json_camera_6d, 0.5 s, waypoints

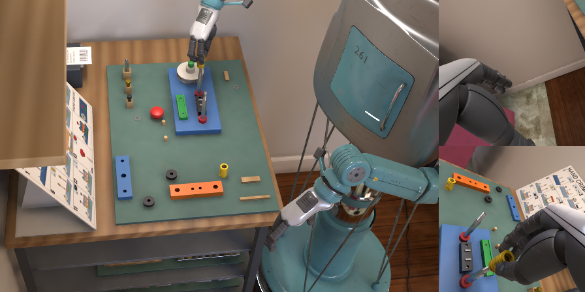R -49 -246 1713, -8 69 72, -50 60 -63, 12, tips 15 33 125, 25 60 126, 6 60 125. L 161 195 1414, -8 65 76, 83 -37 41, 96, tips 15 12 123, 21 -106 124, 4 -106 125. Base. Camera 2105, 8 -65 -76
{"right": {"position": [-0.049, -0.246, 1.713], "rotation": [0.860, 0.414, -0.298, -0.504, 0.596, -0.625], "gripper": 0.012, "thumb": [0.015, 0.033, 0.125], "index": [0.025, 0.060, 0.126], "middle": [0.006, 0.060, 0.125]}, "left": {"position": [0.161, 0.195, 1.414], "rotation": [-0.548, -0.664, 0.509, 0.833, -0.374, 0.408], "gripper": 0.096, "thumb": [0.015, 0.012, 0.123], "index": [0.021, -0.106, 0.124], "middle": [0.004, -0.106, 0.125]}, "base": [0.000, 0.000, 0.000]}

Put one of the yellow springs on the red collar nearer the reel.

{"right": {"position": [-0.051, -0.227, 1.735], "rotation": [0.860, 0.415, -0.297, -0.504, 0.596, -0.626], "gripper": 0.000, "thumb": [0.015, 0.043, 0.122], "index": [0.023, 0.052, 0.123], "middle": [0.006, 0.057, 0.123]}, "left": {"position": [0.161, 0.195, 1.413], "rotation": [-0.548, -0.664, 0.509, 0.833, -0.374, 0.408], "gripper": 0.096, "thumb": [0.015, 0.012, 0.123], "index": [0.021, -0.106, 0.124], "middle": [0.004, -0.106, 0.125]}, "base": [0.000, 0.000, 0.000]}
